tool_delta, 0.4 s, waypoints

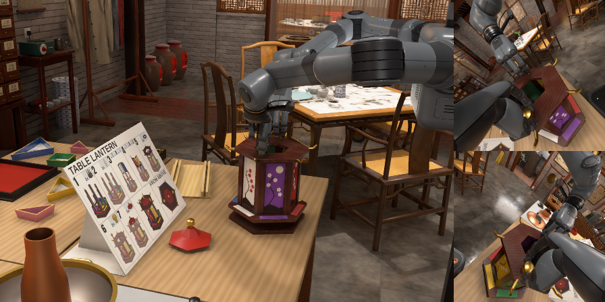R 181 451 1480, 1 100 1, -28 1 -96, 18, tips 16 29 123, 25 63 125, 6 64 124, -13 40 59. L 110 461 1320, 0 100 -1, -15 -1 -99, 11, tips 18 -35 122, 25 -63 124, 6 -62 123, -13 -41 58. Base. Camera 712, 1 33 94, 100 -3 0

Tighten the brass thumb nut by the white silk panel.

R503501500499500571485t503513497i499492498m500495498r500501499 L499498496501500573489t499496499i500503499m500502499r500499499 B500500500
